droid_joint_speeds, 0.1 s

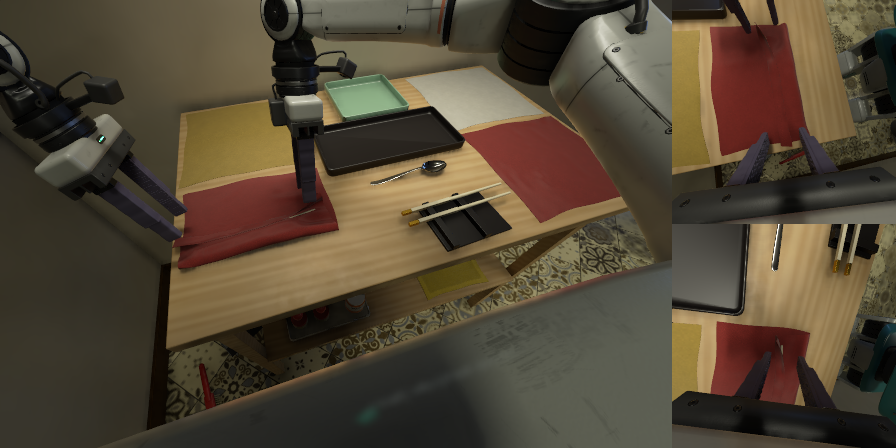R joints 101 14 -107 66 122 -90 -43, 485 -68 61, -30 8 -95, -95 -2 30, 47. L joints 92 42 -90 86 -69 88 -46, 476 168 64, -18 -28 -94, -98 3 18, 55. Torso joints 314. Base. Head -17 54. Camera 139 -21 423, 56 -17 -81, -30 -96 0

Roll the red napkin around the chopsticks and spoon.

[0.01, 0.39, 0.08, 0.41, -0.04, 0.26, 0.00, 0.58, -0.16, 0.47, 0.15, 0.28, 0.08, -0.32, -0.20, 0.52, 0.000, 0.000, 0.000, 0.00, 0.00, 0.00]
